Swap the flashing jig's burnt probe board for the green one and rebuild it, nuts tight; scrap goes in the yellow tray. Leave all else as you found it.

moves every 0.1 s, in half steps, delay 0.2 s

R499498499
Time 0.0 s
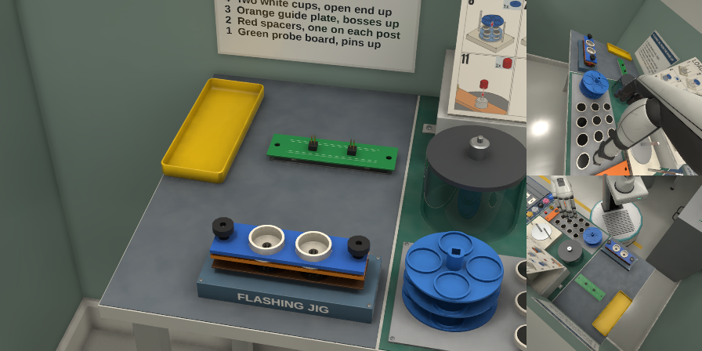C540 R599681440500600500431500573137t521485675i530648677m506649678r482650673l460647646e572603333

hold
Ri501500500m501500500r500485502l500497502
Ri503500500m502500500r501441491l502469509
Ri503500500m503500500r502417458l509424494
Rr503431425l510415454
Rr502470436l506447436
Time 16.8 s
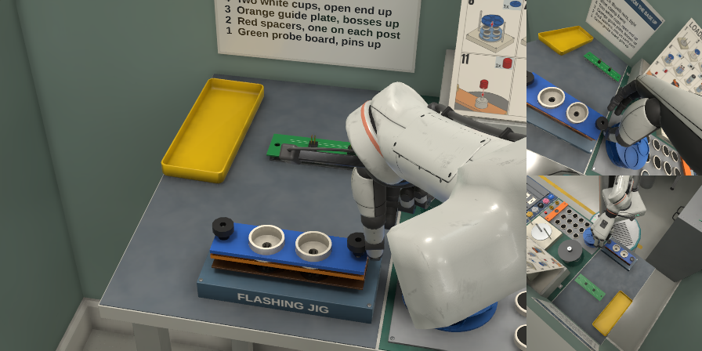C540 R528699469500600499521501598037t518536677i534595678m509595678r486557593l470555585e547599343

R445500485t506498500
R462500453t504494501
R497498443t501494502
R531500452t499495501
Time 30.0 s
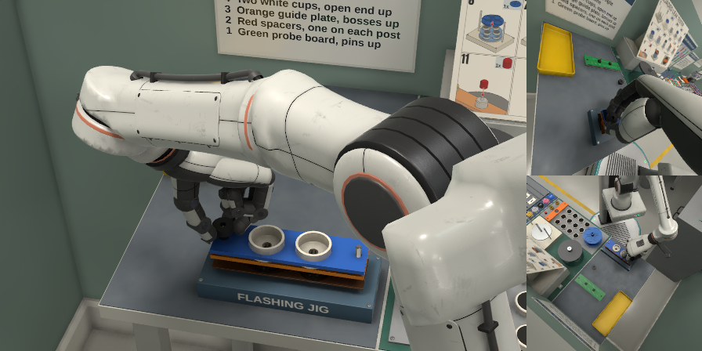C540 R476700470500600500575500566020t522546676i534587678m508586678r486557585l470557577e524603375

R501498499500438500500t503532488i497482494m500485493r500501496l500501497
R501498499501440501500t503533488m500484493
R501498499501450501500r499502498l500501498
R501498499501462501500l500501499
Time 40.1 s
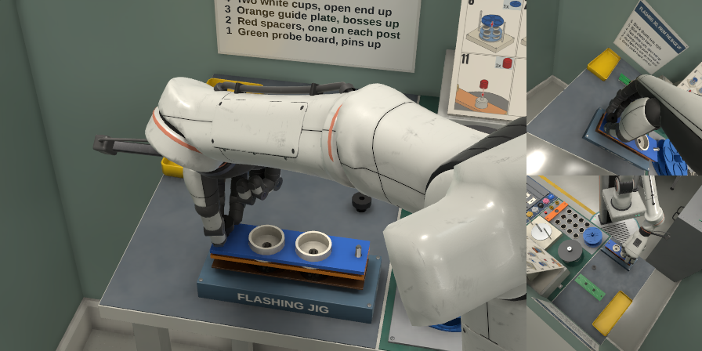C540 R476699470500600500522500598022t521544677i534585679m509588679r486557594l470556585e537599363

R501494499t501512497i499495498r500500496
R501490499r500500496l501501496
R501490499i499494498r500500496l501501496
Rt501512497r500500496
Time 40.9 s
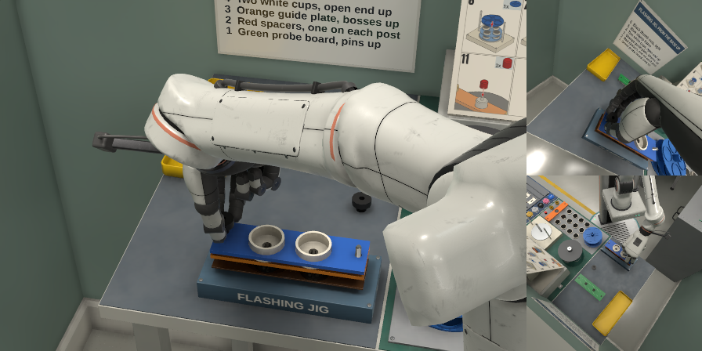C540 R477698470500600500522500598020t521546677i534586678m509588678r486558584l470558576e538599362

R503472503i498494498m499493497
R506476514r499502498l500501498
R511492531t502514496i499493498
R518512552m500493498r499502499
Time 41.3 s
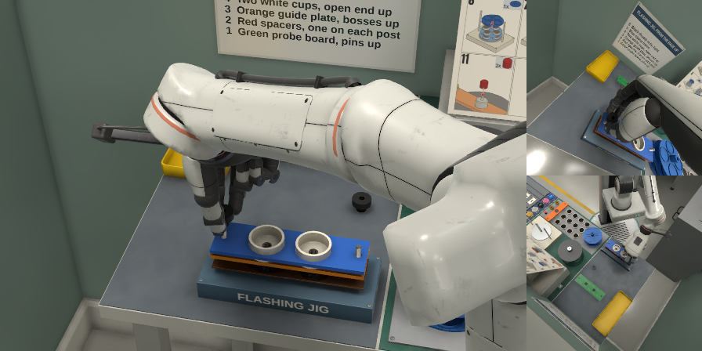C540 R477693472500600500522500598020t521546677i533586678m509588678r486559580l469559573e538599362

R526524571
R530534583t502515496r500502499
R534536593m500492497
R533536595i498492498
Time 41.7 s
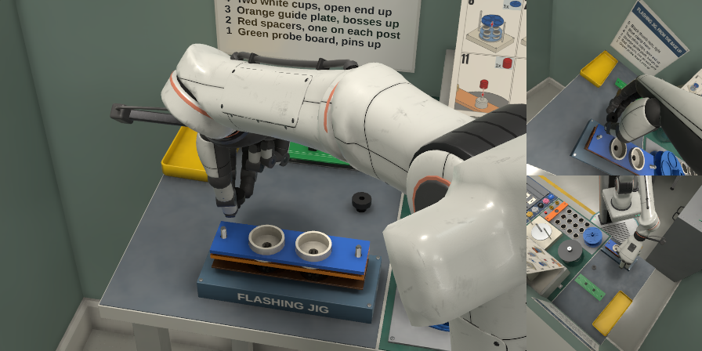C540 R482698486500600499522501598020t521546677i534586678m509588678r486560579l469559572e533601371

R533536592
R527542575
R521546558
R514548540
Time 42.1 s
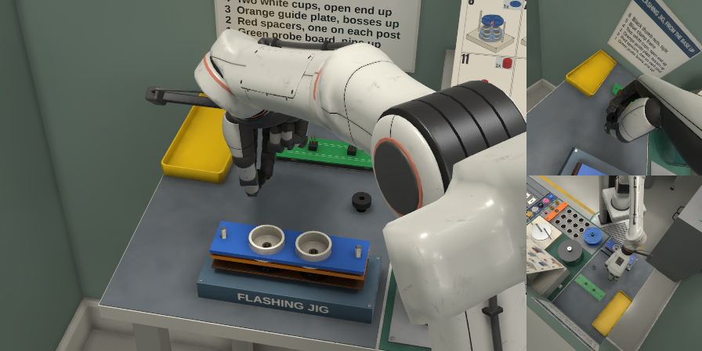C540 R488707506500600498521502598020t521546677i534586678m509588678r486561579l469559572e529606386

R511546525
R506536514
R503522506
R500508500
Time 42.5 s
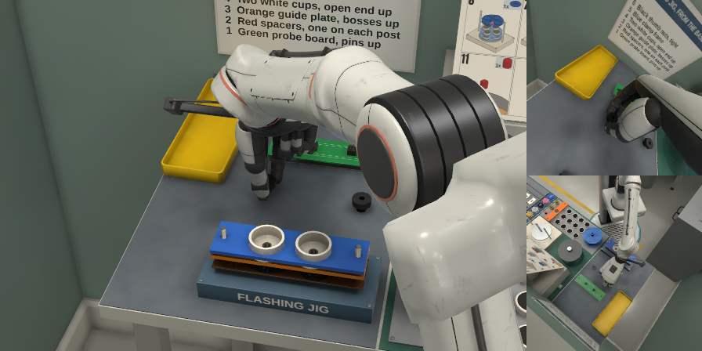C540 R490718513500600499522501598020t521546677i534586678m509588678r486561579l469559572e527610394

hold
R501498499
R501498499
Rt501511497i499494498m499494498
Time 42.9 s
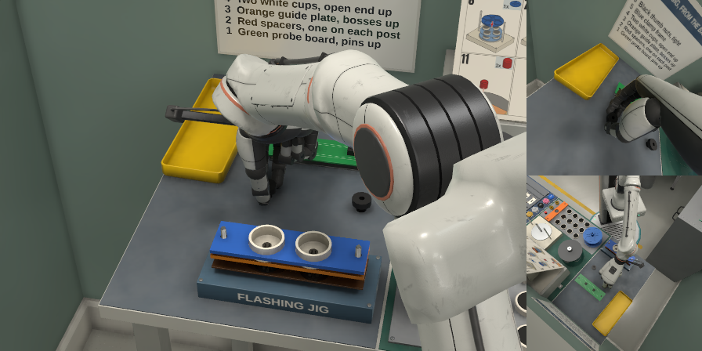C540 R491719513500600500522500598020t521546677i534586678m509588678r486561579l469559572e527610394

R500498497t500504499i500498499m500498499
Rt500499500i500501500m500501500
R500498497t500499500i500501500
Rt500499500i500502500m500502500
Rt500498500i500503500m500502500
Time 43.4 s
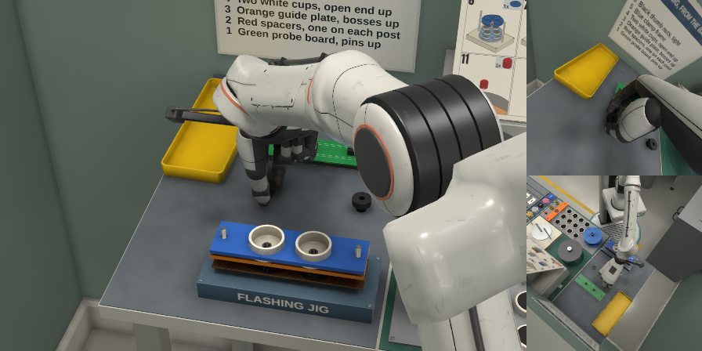C540 R490719512500600500522500598023t521544677i534587678m509589678r486561579l469559572e527610394

Rt500495500i499507500m500506500r500499502l500499502
Rt500492500i499509500m500508500
Rm500505500r500497508l500499506
Rr500498505l502496506
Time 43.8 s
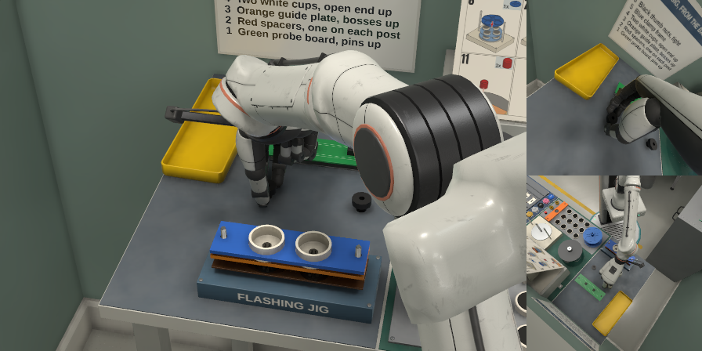C540 R490719512500600500522500598032t521540677i534592678m509594678r486561580l469559573e527610394

Rr500498509l501498508
R501488499t500497500i500503500m500503500r500499507
R501474499t500491500i500509500m500509500r500499506l500501504
R503452494t500486500i500514500m500514500l501500502
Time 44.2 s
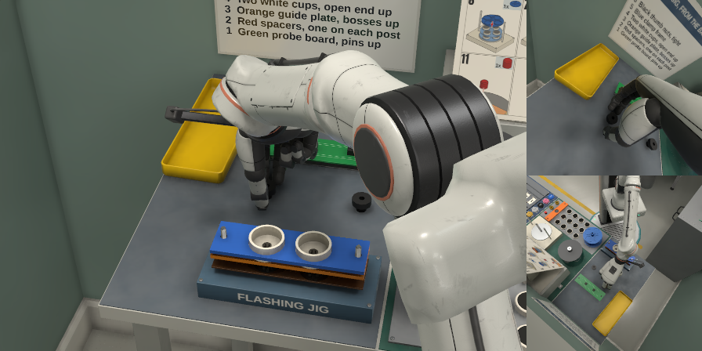C540 R490719512500600499522501598041t521536677i533597678m509598678r486558589l469556581e527610394

R504432484t501487500i500512500m500512500
R508424466l501499501
R515426439
R518440417t500499500
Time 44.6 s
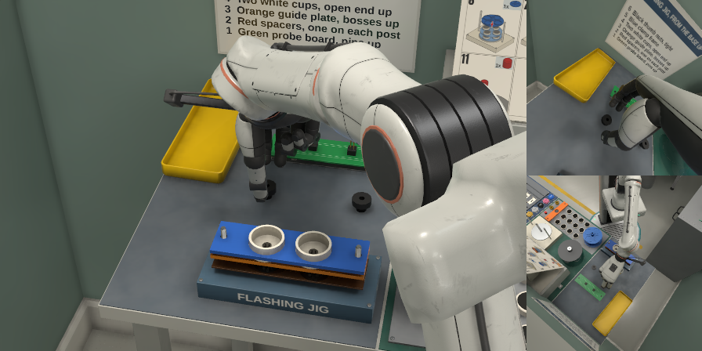C540 R491707510500600500522500598069t521521677i533612678m509612678r486557593l470556584e530606386

R520452404
R518468397
R518482391
R517494392
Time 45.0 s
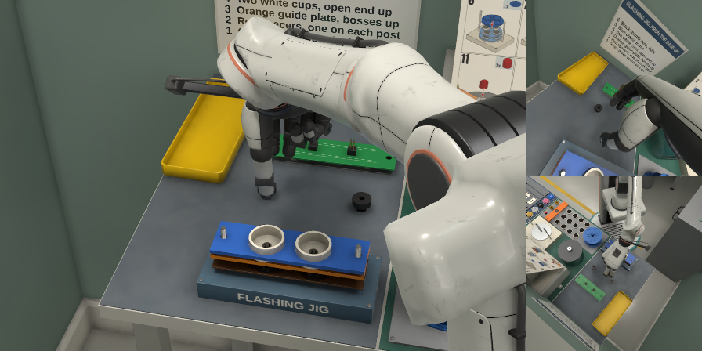C540 R495695492500600501522499598072t521519677i533613678m509613678r486557594l470555584e538600367

R515500402
R510512425
R507530453
R503546475
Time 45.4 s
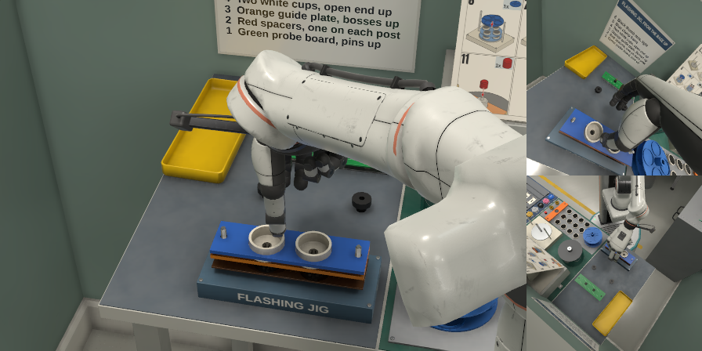C540 R498693470500600502522499598073t521519677i533613678m509613678r486557594l470555584e547598350

R501552490
R501548499
R501536499
R501520499t500506500i500495500m500494500
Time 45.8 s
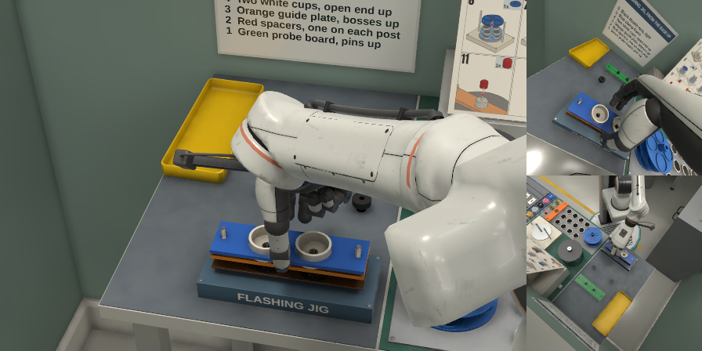C540 R499704466500600500522500598073t521519677i533613678m509613678r486557594l470555584e546598351

R500508500
Ri500495500m500494500
Rt500504500i500494500m500494500
Rt500504500i500494500m500494500
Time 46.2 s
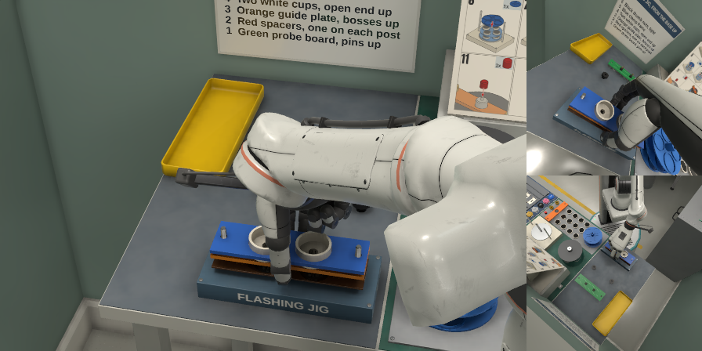C540 R499707466500600500522500598063t522524677i533608678m509608678r486557594l470555584e545598353

Rt500504500i500494500m500498500
Rt500501499i500498499m500498499
Rt500510498i500495499m500494498r500501498l500500499
Rt501519497i499490498m499489497r500500496l500500496
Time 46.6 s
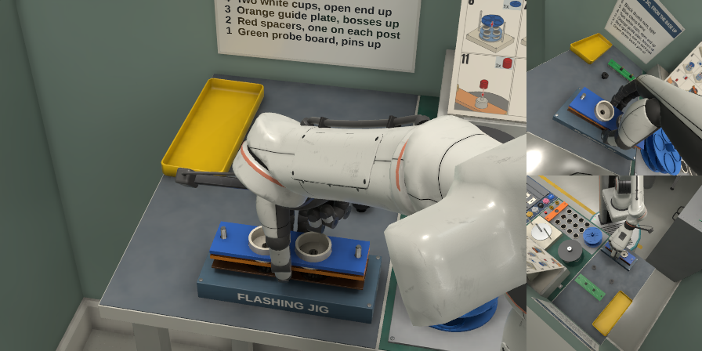C540 R499707466500600500522500598055t522528676i534603678m509604678r486557593l470555584e545598353

R501498499t502525495i499487497m499487496r500500496l501501496
Rr500500496l501501496
R501494499t502525495i499486498m500486496r500500496l501501496
R501488499r500500496
R503478500i498486497r500501496l500501497
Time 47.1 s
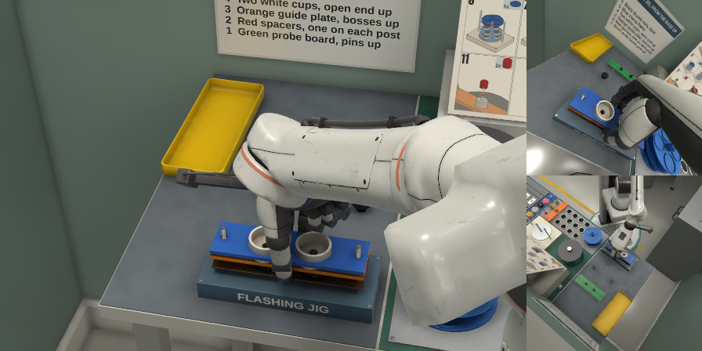C540 R499707466500600500522500598053t522529676i534603678m509603678r486557588l470556579e546598352

R500468500r500501496l500501497
R500460500
R500458500r499501497l500501497
R503464508
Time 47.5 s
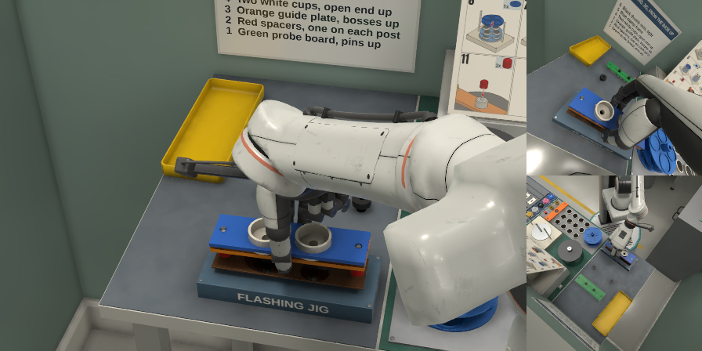C540 R499701466500600500522500598052t522529677i533602678m509602678r487558583l470558575e547598350

R506470520
R510482541r500502498l500501499
R514494565
R520502582
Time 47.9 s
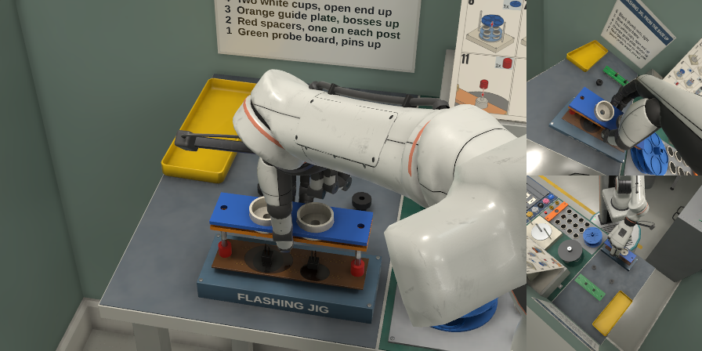C540 R500695470500600500522500598052t522528677i533602678m509602678r486559581l469559573e546598351

R521502589r499502499
R523506590
R521510589
R518520581
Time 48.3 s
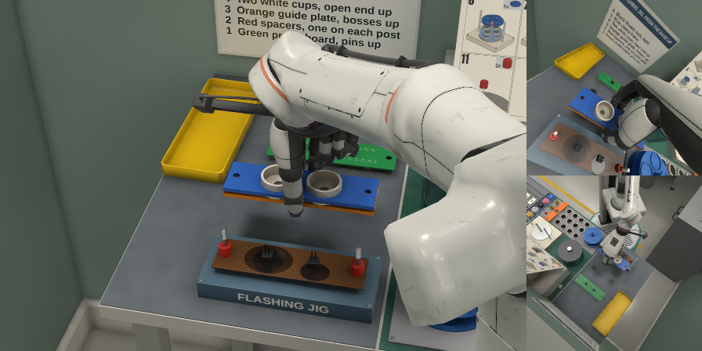C540 R504696489500600498521502598052t522528677i533602678m509602678r486561579l469559572e540599366

R514530562
R511542545
R507550533
R507554524
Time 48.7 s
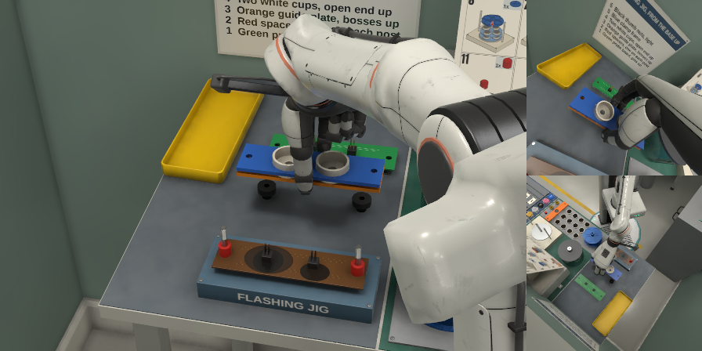C540 R508703504500600498521502598052t522528677i533602678m509602678r485561579l469559572e537603379

R506550520
R504542513
R501526504
R500512500
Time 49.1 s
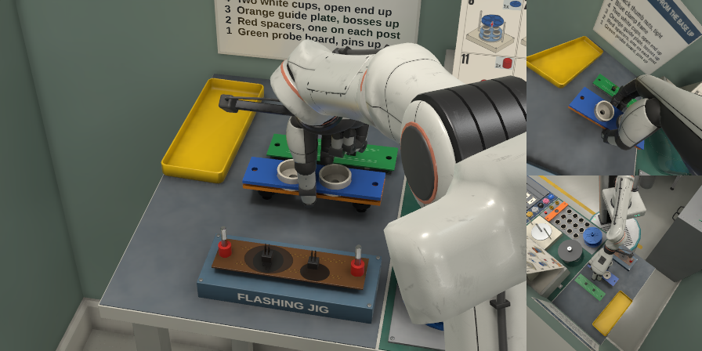C540 R509715509500600499522501598052t522528677i533602678m509602678r485561579l469559572e535606387

hold
hold
hold
hold
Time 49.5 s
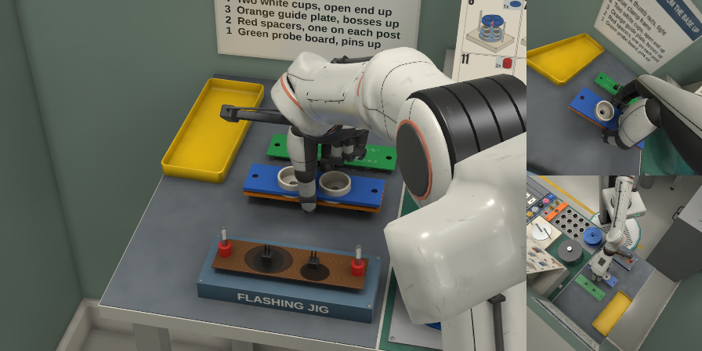C540 R509717509500600499522501598052t522528677i533602678m509602678r485561579l469559572e535606388

R501498499t501516497i499492499m499492498
Rt500503500i500499500m500499500
Rt500499500i500501500m500501500
Rt500499500i500501500m500501500
Rt500499500i500502500m500502500
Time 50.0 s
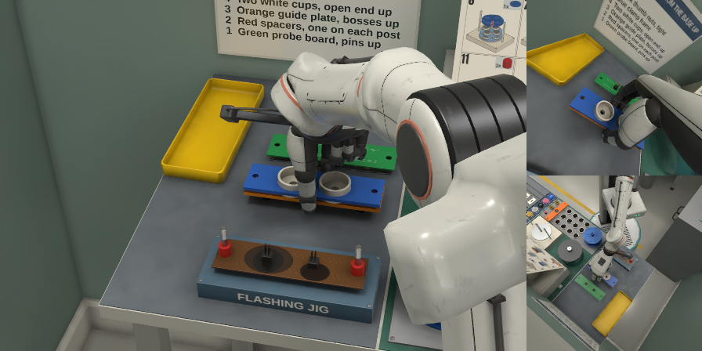C540 R509717509500600500522500598056t522526677i533603678m509603678r485561579l469559572e535606388

Rt500498500i500502500m500502500
Rt500494500i500506500m500507500r500498503l501498503
Rt500496500r500499505l500499505
Rt500498500m500504500r501496506l501497508
R501494499t500501500r500498508
R500478497r500500505l500500504
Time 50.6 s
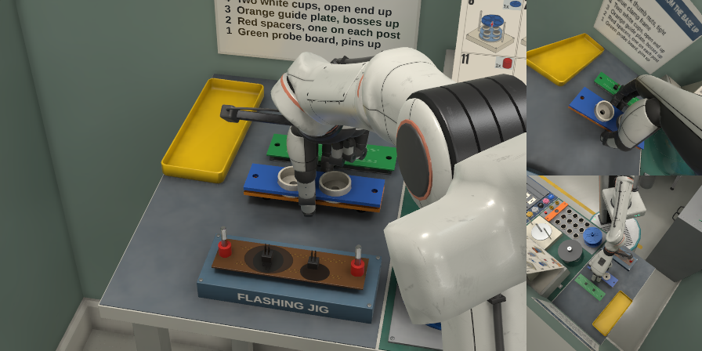C540 R509717509500600500522500598067t522522677i533610678m509610678r486560583l469558576e535606388

R500458497r500501505l501500502
R500440497r500500503l501500502
R497434494t500505500i500496500m500495500r500499504l501499503
R483444480t500510500i500490500m500490500
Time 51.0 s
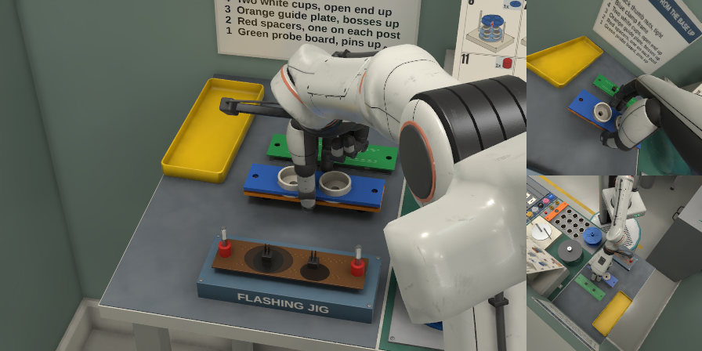C540 R509711509500600500522500598067t522522677i533610678m509611678r486558591l469556582e536605384

R469458460t500512500i500487500m500487500
R450464439t500512500i500487500m500487500
R441464427t500510500i500494500m500494500
R435468418t500504500i500495500m500494500
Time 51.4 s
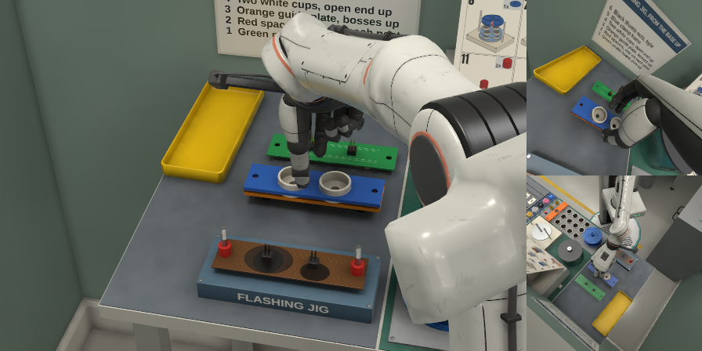C540 R504699503500600500522500598044t522533677i533598678m509599679r486557594l470556584e536602376

R432474415t500500499i500498499m500498499
R429484412t500506498i500494499m500494498r500500499l501500499
R432494415t500501500i500499500m500499500r500499500l501500500
R439500425t500507499i500497500m500496499r500500499l500500499
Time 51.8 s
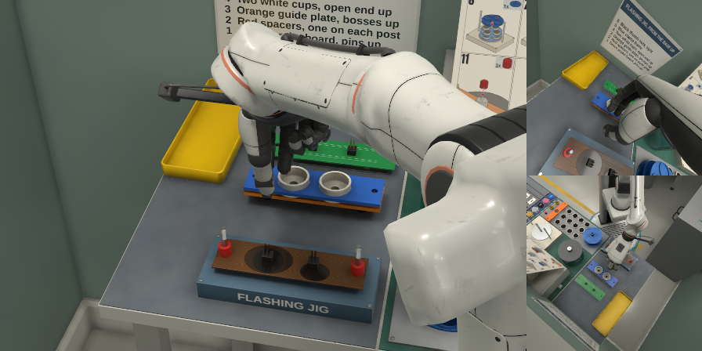C540 R487693483500600501522499598030t522540676i533591678m509591677r486557594l470556584e538599365

R453508442t501513497i499494498m499494498r500500496l500500496
R473526465t499499500i500501500m500501500r500500501l500500501
R489546483r500500502
R496556496t499492502
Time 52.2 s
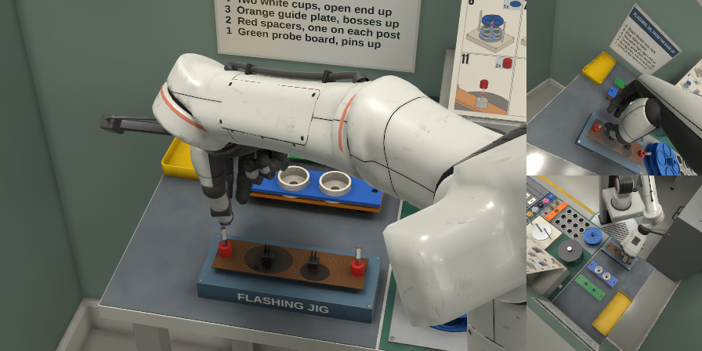C540 R477694471500600501522499598015t522550674i533586677m509586676r486557591l470556582e538599361

R499554499m500502501
R501542499
R503530497
R503520500
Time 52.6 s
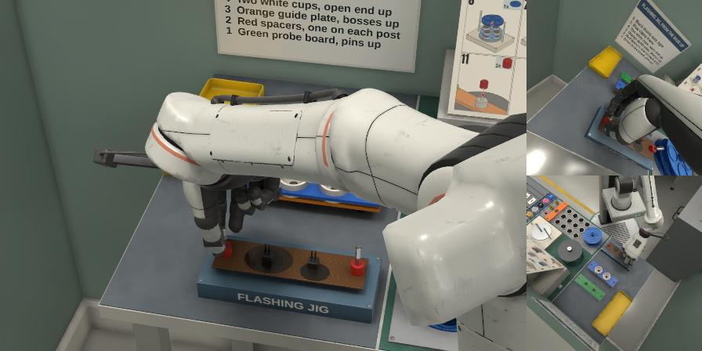C540 R476705470500600500522500598028t521542676i533591678m509591678r486557594l470556585e535600365

R503512500
R501506499
R501504499
hold
